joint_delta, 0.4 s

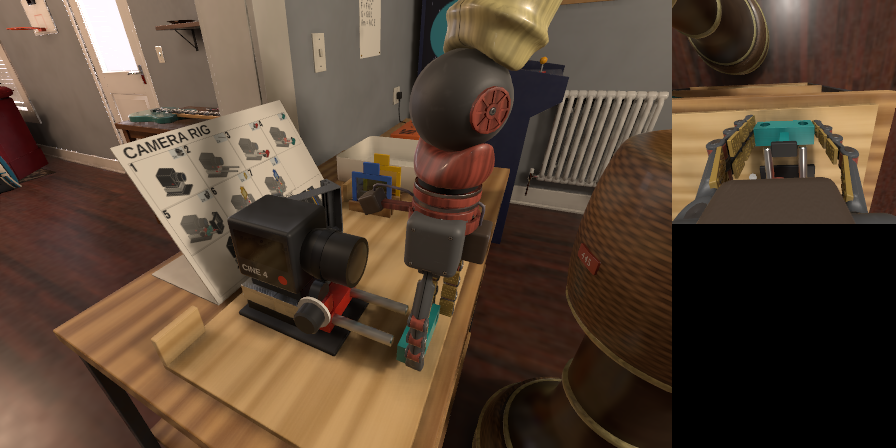R joints -26 22 36 97 -2 24 -133, 494 221 62, 1 -1 -100, 33 94 0, 89. Torso joints 277. Camera 542 529 394, 17 -85 -50, -98 -17 -6

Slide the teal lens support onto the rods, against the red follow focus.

R506506497492500504494489
